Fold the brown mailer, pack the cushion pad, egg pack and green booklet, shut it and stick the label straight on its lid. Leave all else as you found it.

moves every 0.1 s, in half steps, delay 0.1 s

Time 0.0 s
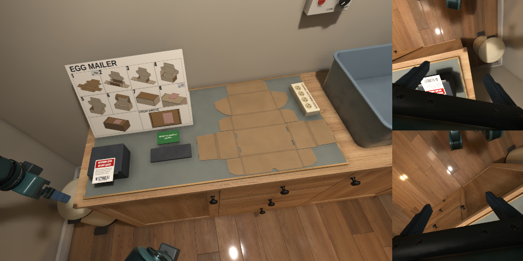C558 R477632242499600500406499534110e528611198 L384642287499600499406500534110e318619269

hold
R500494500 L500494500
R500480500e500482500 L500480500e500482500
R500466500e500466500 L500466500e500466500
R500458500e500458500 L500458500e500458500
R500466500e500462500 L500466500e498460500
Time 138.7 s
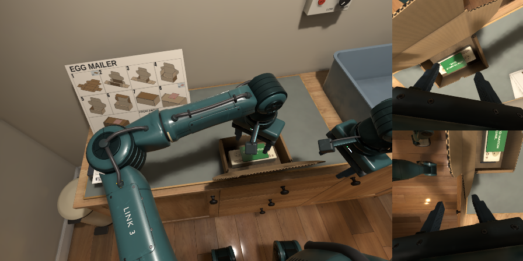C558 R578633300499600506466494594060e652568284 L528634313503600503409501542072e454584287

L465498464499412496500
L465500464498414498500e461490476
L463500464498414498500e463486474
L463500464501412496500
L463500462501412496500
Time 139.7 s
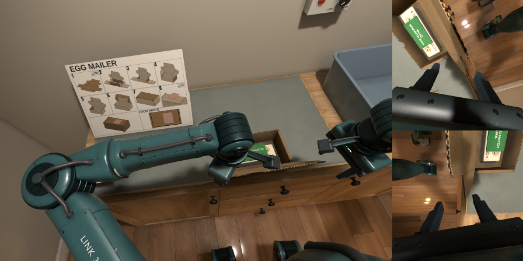C558 R578633300500600506466494594057e652568284 L509633294501600507459507409072e435581272

L477500476500444498500
L486502486498468498500
hold
hold
R500500500502500500503
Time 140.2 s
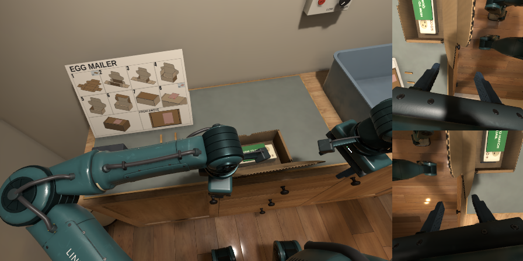C558 R578633300500600506466494594057e652568284 L505634290499600507492507401072e432580269

hold
hold
R493532519500500500497 L502532512500500500497
R486562536 L504562525500498500500
R488568537498500500500 L500568528500498500497
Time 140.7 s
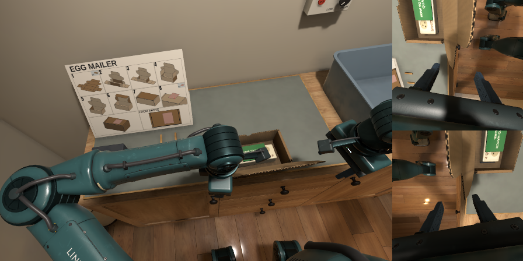C558 R578635301499600507466493594058e651568285 L505635291499600507492507401069e432581270

R496548526500500500497 L496548524
R500524512 L496526512500500500497
hold
L502500500502500500497
hold
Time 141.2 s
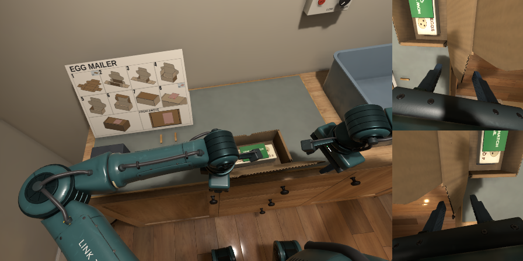C558 R576646307500600507466494594051e648574289 L505647295499600506493506400060e433587272

L500498500500500500497
R500500500500500500503
L500500500500500500497
R500500500500500500497 L500500500
R500500500500500500495 L500500500500500500495
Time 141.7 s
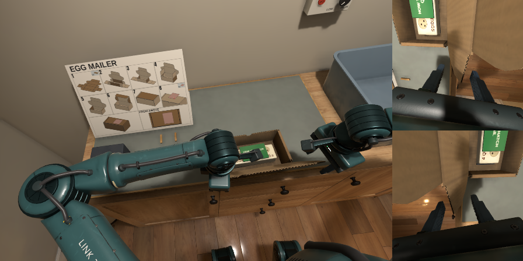C558 R576646307500600507466493594054e649574289 L505646295499600507493507401054e433587272

R499498504502500500495 L499498504502500500500
R499498508504500501495 L499496508504500501495
R499496510508500501495 L498496512508500501500
R498496512508500501495 L498496512508500501495
R498494514508500501495 L498496512508500501500
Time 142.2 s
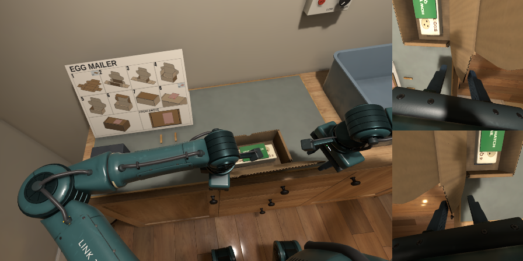C558 R576645309499599511466490593039e649573289 L504646297498599511493511401040e433586271

R498496514508500501495e500494498 L498496512508500501495
R498498512508500501495e500494498 L498496512508500501500
R499498508506500501495e500494498 L499498510506500501495
R499498506504500501495
R499500504502500500495 L500500502502500500495
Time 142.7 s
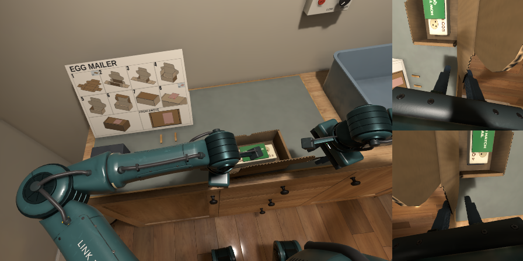C558 R576644312498599517466484593026e649572288 L504645300497599517493517402029e433586271

R500500502500500500495
R500500500500500500495 L500500500500500500495
R500500500500500500495
R500500500500500500495 L500500500500500500495
R500500500500500500495
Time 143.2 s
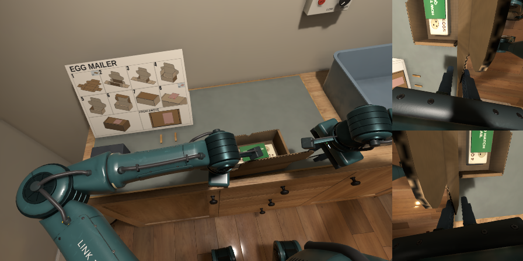C558 R575644312498599517466483593014e649572288 L504645300497598517493517402015e433586271

R500500500500500500495 L500500500500500500495
R500500500500500500497
R500500500500500500497 L500500500500500500497
hold
R502502500500500500497 L500502500500500500497
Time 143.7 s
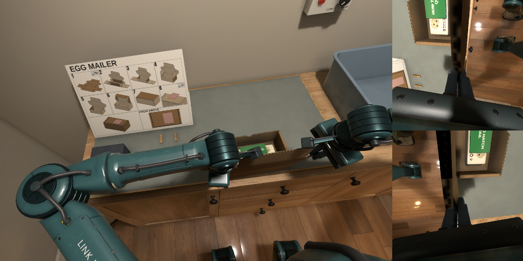C558 R575644312498598517466483593003e649572288 L504645300497598518493517402003e433586271

hold
R501500506494488497500 L501500508496514501500
R497498522489468492504 L498498524489534504504
R490498537485450492500 L500498538485550506500e512494512
R485500544483440491500 L501500545483558506500e521494519
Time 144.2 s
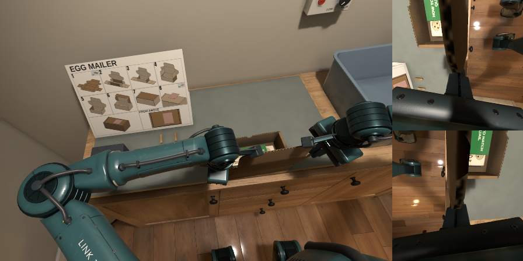C558 R575644315498599513453487588002e646573290 L504644303498599513478512403002e434585273

R481502544481434493500 L505502547481564503500
R475504543479430495500 L511504546480570501500
R472506538478428497500 L516508545480572497500
R469508534478428501500 L520508541479574495500
R466510527477426505500e443518530 L525510536481574491500
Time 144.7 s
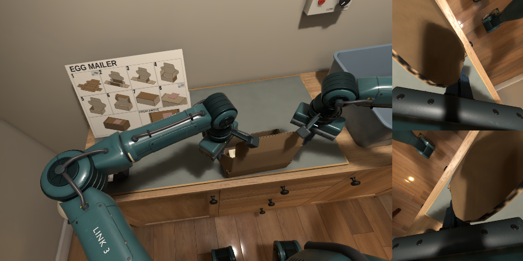C558 R570644325501600497414503552002e637576297 L507645314501600496432498427002e440587279

R464512521478424509500 L530512529481574489500
R465512515480430511500 L529512523484570485500
R470510512480438511500 L528512518486562486500
R476512513476456509500 L520514515482546485500
R484518514471474504500 L512518516475526488500
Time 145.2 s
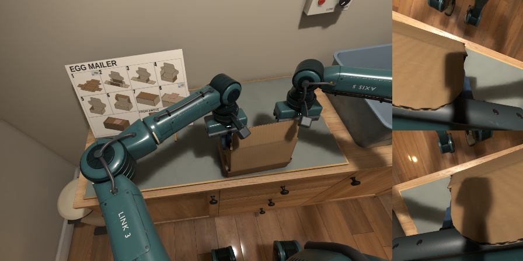C558 R561647330504597476401501485002e621584304 L514648321503597475401500487002e454593288

R489524517467490501500 L504524517469510493500e551520524
R493528517466498499500 L501528518466504495500e552522518
R496530516466502497500 L500530514466500497500
R496532516468502495500 L498534512468498499500
R496532514474504496500 L499532510474496500500
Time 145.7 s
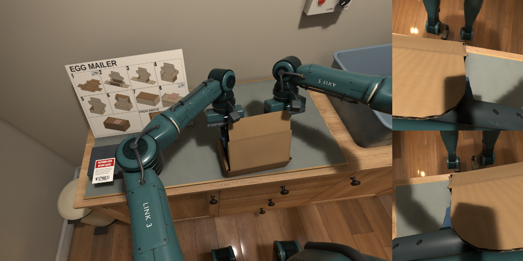C558 R560653333508584447402496479002e602595307 L514654325508584447400505494002e469600293

R497522508486504498500 L501522504486498502500
hold
L502508500
hold
L502508500504498503500
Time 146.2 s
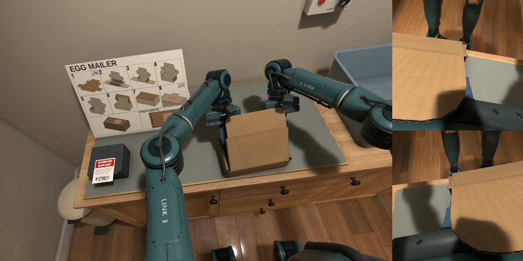C558 R559656334510578438402496480002e595599306 L514656326509578438400505492002e474603294

hold
hold
L502506500504500503540
L502506500504500503540
L502506500504500503540
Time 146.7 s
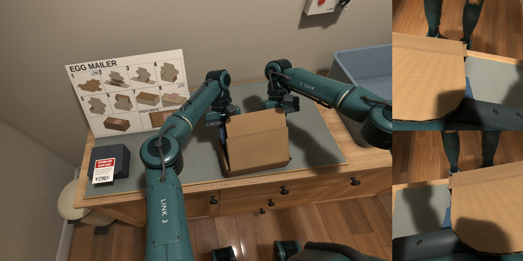C558 R559656334510578438402496480002e595599306 L514657326509578438400505492009e474603294

L500502502502500500540
L500500502502500500540
L500500500502500500540
L500500500500500500540
L500500502500498500540
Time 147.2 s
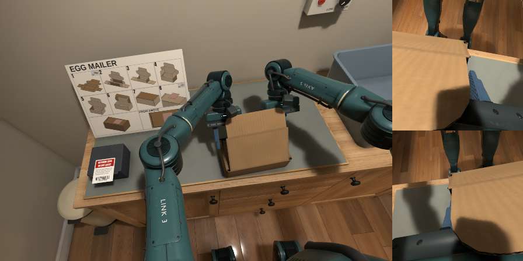C558 R559656334510578438402496480002e595599306 L514657326508579439400505492053e473603294

L500500502500498500540
L498500500500500500540
L500500500500500500534
hold
hold
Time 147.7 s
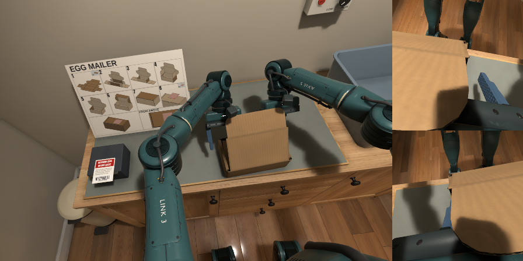C558 R559656334510578438402496480002e595599306 L514657326509579439400505492098e473603294

hold
L500500502
L499496508504500501500
L498486516510500501500
L496472530516500502500
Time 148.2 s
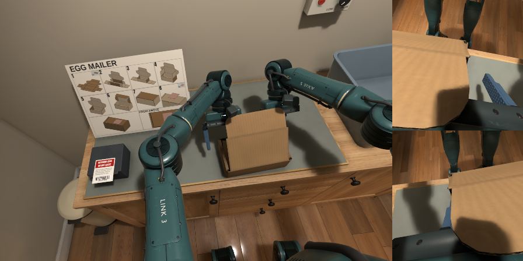C558 R559656334510578438402496480002e595599306 L514656327508580441400504492110e473602294

L486466538522500503500
L467470531524500504500
L444478512521498505500e434468484
L421484484516494504500
L411490458512490504500
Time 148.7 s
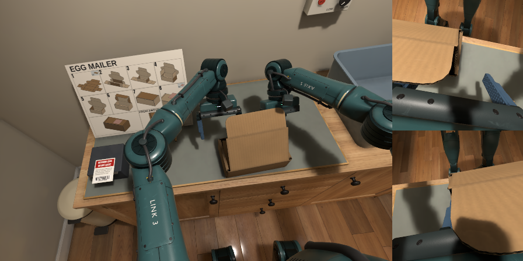C558 R559656334510578438402496480002e595600306 L505650332506590457400502492110e460594291

L416498437516488504500
L437510420521490507500
L469522410527494506500
L498534409531496507500
L526540411534498505500e447500448
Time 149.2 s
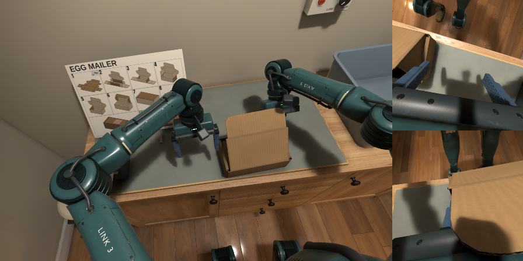C558 R559656334510578438402496480002e595600306 L490652313504597475401500484110e433594272

L548542420532500505500
L572540440526502504500
L589538463518500503500
L601530489510500501500
L606526508504500501500
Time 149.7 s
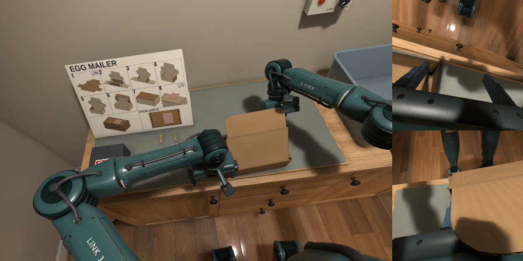C558 R559656334510578438402496480002e595599306 L506662298500600499401500483110e438597277

L608524520
L605528526e597520557
L600536531e596520547
L584542533
L547534525
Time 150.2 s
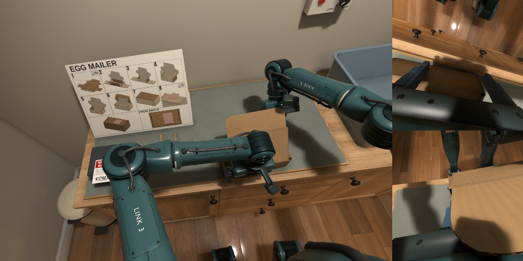C558 R559656334510578438402496480002e595599306 L534670304499600500401499483110e463603291

L511522518
L496510512502500498500
hold
R500508502
hold
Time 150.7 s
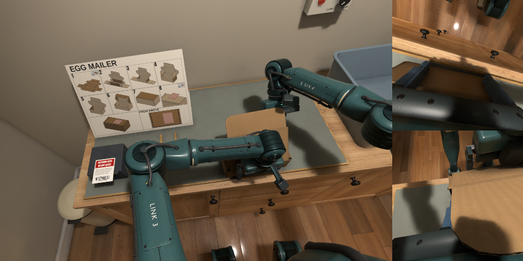C558 R559656334509578438402496480002e595599306 L538673306500600501401500484110e465604291

R500508502504502501515
R500508502504502501512
hold
L496502501
R500498502
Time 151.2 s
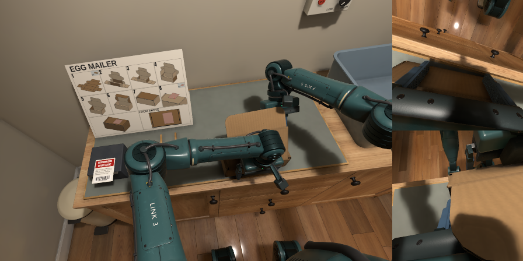C558 R559657334509579439402496481014e596599306 L537673307500600501401500484110e465604291

R499494508504500501500
R498486516510500501500
R496472530518500503500
R500464540522500503500
R522470540524500504500
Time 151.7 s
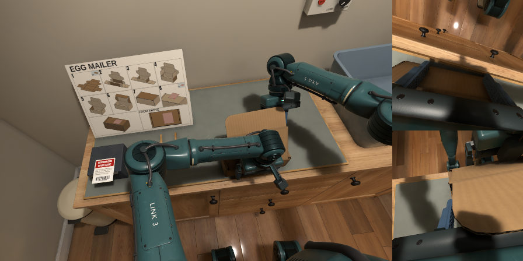C558 R559651340507585448402496480014e597594307 L537674307500600501401500484110e465604291

R543476537527504510500
R550470544532510527500
R537460550542514545500
R509452546551512554500
R479448535556508555500e621484460
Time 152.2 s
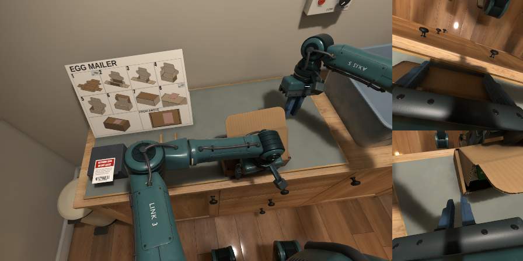C558 R568643351479596480405475483014e626587303 L537674307500600501401500483110e464604291

R450448523559502553500
R429450512557498551500
R411458499550498542500
R401468489542498533500
R396482480533498521500
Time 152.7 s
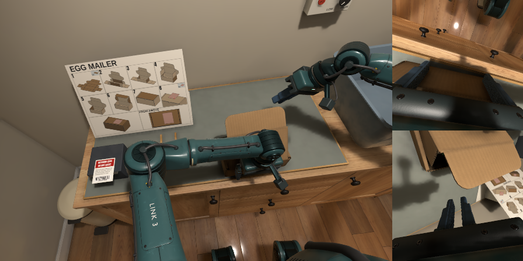C558 R549630354442579522420451465014e641588297 L537674307500600501401500483110e464604291

R402490479524500514500e469490516
R418496482517500509500e465488517
R442498485509500505500e470490514
R471502492
R490500499502500500500
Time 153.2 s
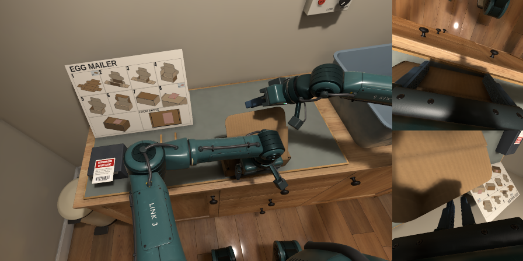C558 R531629349437570532424451457014e635586300 L537674307500600501401500483110e464604291

hold
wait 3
R502502500
hold
hold
R500502500
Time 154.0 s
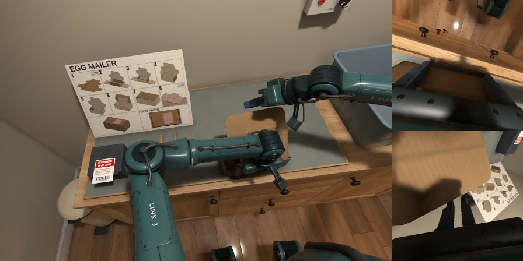C558 R531629349437570533424451457014e634586300 L537674307500600501401500483110e464604291

hold
R500502500500500500495
R501504492500498500500 L499500504
R503510482 L501500508498498500500
R501524490498498500500 L501502508498496500500
R499542510496498499500 L501502504
R498564514490498499500 L499502504
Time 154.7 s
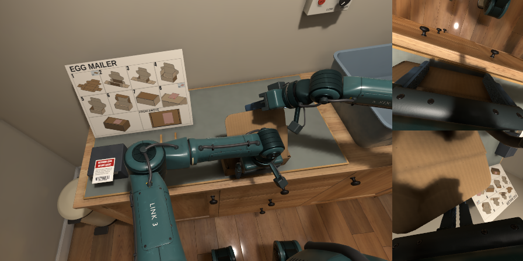C558 R531632348436570532425451456008e634588300 L537673308500600501402500482110e465604291

R499578506482500495500 L499502504
R503582494477500494500 L499500504496500499500
R506580485473498494500 L500500502492500499500
R507566479470498496500 L500502502490500499500
R510552475471500494500 L500506500490498499500
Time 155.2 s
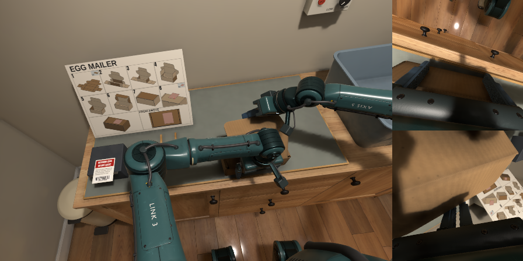C558 R531649349438576519423447464009e630597302 L537673308500600499402500482110e465604291

R514538472471500494500 L500508498488498498500
R519526468470500496500 L500510498488500498500
R518516476478502497500 L498510498490500499500
R510508487490502499500
hold
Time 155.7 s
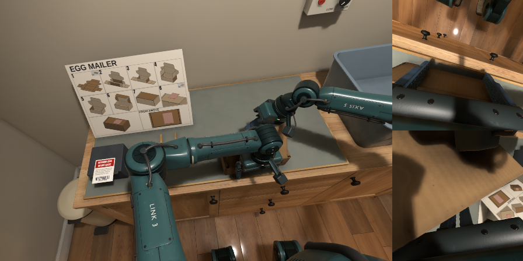C558 R535656343442581501421444476008e630600302 L537673307502600494402501482110e465605291

hold
R502506502488504498500 L496512499490502500500
R501508504476508496500 L494514499484504500500
R499506504472506496500 L494516497480504497500
R497502504474502496500 L497518493480502497500
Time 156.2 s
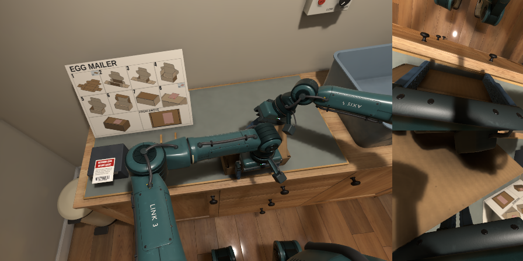C558 R535658343443582494419443485008e626602303 L537674307502599489401501484110e465606291

R497498504480500499500 L497520491478500499500
R500498502484500500500 L498520490478500499500
R500496502490500499500 L498518490478498499500
R497496504 L500516488478498499500
R497496506 L500516490482500499500
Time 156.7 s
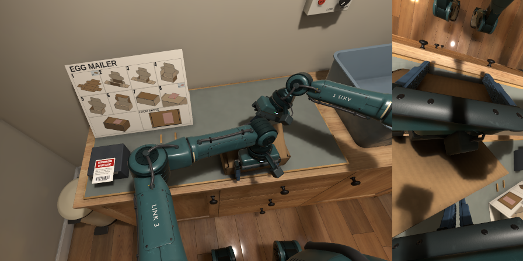C558 R535658344445582484418443493009e621602304 L537675305504597477401501485110e466609291

R499496506 L499516492486500500500
hold
hold
hold
R499466504500500500497
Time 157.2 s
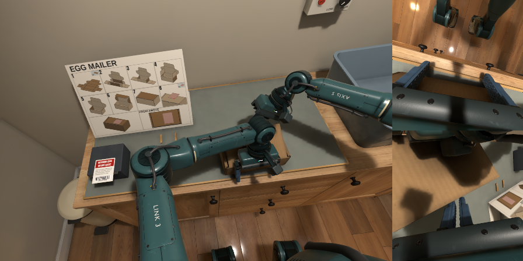C558 R535657345445582483418443493008e621602304 L537675305504596472401500485110e466610291

R502436500498500502500e508462501
R512430473491502505497
R522454447485502508500
R520490446487500506500
R509522465 L499510496
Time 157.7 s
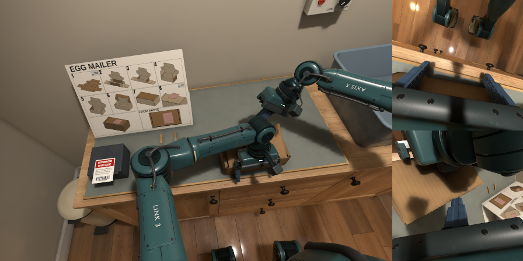C558 R537645340442579480420441497000e627597303 L537675305504596472401500485110e466610291

R501542490 L500508490
R499546510 L501504482
R497544518 L500504484
R498544514
R499540510
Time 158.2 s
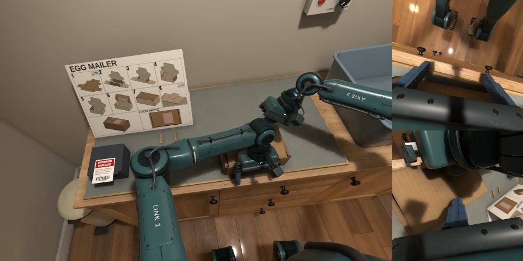C558 R538654337442578477420440498000e628603302 L537676302504595470401500485110e466610291

R499534506
R499522504
R500514502
R500508502
hold
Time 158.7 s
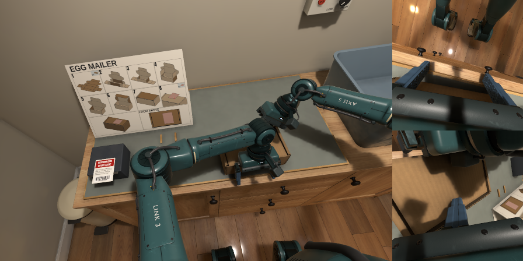C558 R538660338442578477420440498000e626605302 L537676302504595470401500485110e466610291

hold
R523478506505500497500 L502478488500500500495e492484501
R551454512509500493500 L495458477504500501500e482468501
R579448516514500490500 L450462484527502506495e438460485
R591468516516500488500 L397480501551506512500e402456465
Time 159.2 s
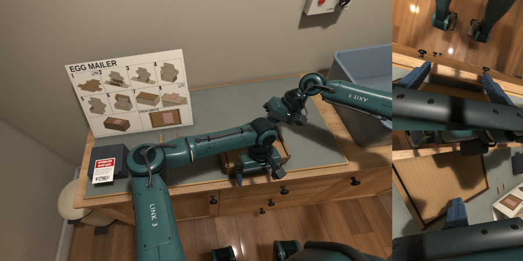C558 R547654341445581482418443495000e633600300 L534670299503597477401499486100e461605290

R598484519516498488500 L368490519562512515495e392452451
R599494517516498488500 L366492528562518519500
R585500515514498490500 L367490537557524523495
R565502512511500492500e534486479 L366490543552528528500
R535502507507500495500 L369490551548532533495
